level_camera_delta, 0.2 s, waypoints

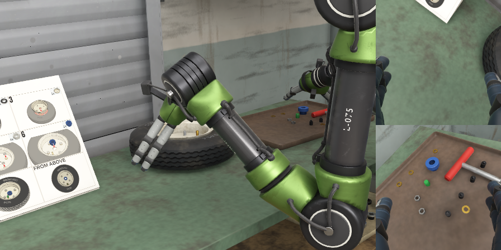R 374 418 1614, 8 64 76, 97 13 -21, 126, tips 0 -75 146, 12 74 147, -12 74 147. L -83 353 1049, -46 81 36, 37 -20 91, 126, tips 0 75 146, 12 -74 146, -12 -74 146. Base. Camera 505, -1 29 96, 100 4 0

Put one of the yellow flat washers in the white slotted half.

R510513499477509511490t500510500i500490500m500489500 L500500500500500500500t500499500i500500500m500500500 B500500500
